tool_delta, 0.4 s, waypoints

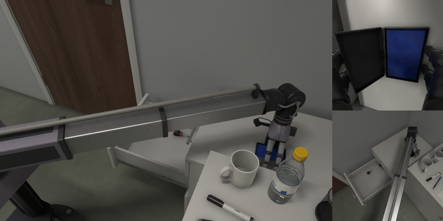R 358 849 585, -9 97 -25, 33 26 91, 126, tips 18 -73 145, 18 70 147, -18 70 147, -18 -73 146. Camera 1485, -3 71 70, 100 4 0

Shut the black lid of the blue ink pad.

R499514495504500500488t500506502i500493502m500491503r500514505
